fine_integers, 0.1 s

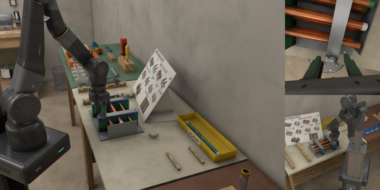R 243 263 104, 0 0 -100, 89 -46 0, 52. Base. Camera 851 -603 724, -37 81 -45, 91 42 2
24266,26315,10398,-26819,-16348,-36,5203,0,0,0

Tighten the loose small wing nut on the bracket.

24251,26419,10472,-26832,-16332,-39,1203,-15,12,0
